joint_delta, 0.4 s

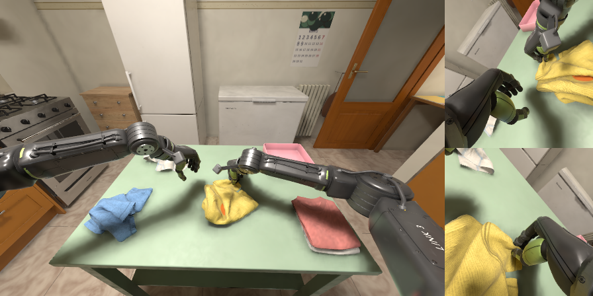R joints 79 26 -88 94 48 -66 59, 554 -31 815, 1 0 -100, 96 28 1, 0, tips 15 36 124, 21 50 126, 6 49 125, -13 47 122, -28 49 109. L joints 99 51 -95 113 77 -58 34, 489 131 921, 0 0 -100, -83 56 0, 36, tips 15 -21 124, 21 -73 125, 4 -72 125, -13 -73 122, -28 -75 109. Torso joints 323. Base. Camera 110 3 1307, 81 2 -58, 2 -100 0

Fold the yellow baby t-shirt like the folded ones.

R526523519517541483467500t506541477i497475486m499488493r500500500l500500500 L501501500502500500501501t500500500i500500500m500500499r500500500l500500500 B500500500
